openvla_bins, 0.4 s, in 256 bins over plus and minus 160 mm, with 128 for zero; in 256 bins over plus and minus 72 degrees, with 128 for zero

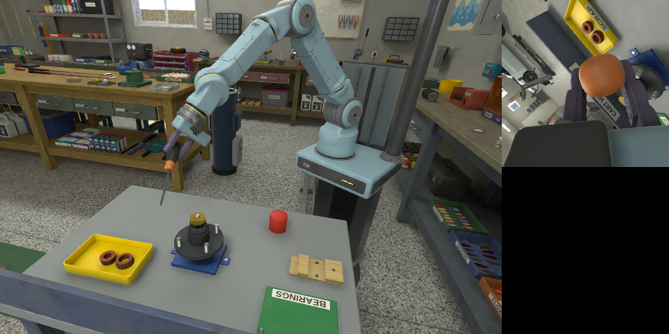R -210 -48 688, -56 83 -2, 59 41 70, 30. Camera 505, 3 -89 -46

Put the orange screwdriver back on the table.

103 158 190 92 173 120 0
